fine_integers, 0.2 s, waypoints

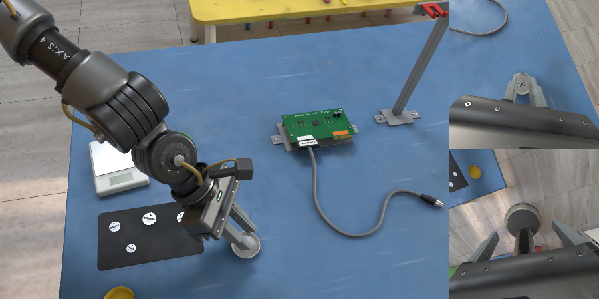R 373 -101 1077, 0 0 -100, 0 -100 0, 110. L 768 153 842, 56 -25 -79, -41 -91 0, 22. Camera 695 -131 1428, 8 62 -78, 99 -11 1
37319,-10150,107692,-31408,-8,3,11000,76783,15273,84181,27881,-5918,9564,2226

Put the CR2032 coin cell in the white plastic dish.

37302,-10146,107705,-31408,-8,-1,11000,76252,15534,87156,27884,-5917,9570,4826
